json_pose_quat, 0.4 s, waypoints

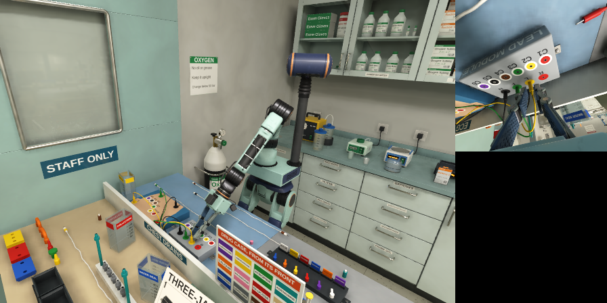R 661 116 933, 65 -14 -75, 21 98 0, 19. Base. Camera 1200 776 1621, -68 -64 -36, -69 72 3
{"arm": {"position": [0.661, 0.116, 0.933], "rotation": [0.351, 0.099, 0.930, -0.038], "gripper": 0.019}, "base": [0.000, 0.000, 0.000]}

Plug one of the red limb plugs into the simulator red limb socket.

{"arm": {"position": [0.636, 0.127, 0.969], "rotation": [0.295, -0.037, 0.953, -0.056], "gripper": 0.029}}
